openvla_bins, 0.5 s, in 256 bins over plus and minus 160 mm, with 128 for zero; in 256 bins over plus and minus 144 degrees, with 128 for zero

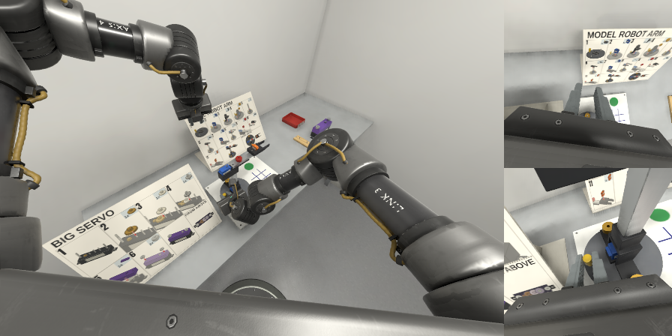R -117 120 729, -47 -10 88, 81 -45 38, 16. L -210 -177 632, -21 21 96, 91 -32 27, 24. Base. Head 5 50. Camera 726, 0 -64 -77

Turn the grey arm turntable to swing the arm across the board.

140 134 123 128 122 120 28 128 128 128 128 128 128 55 128 128 128 128 128
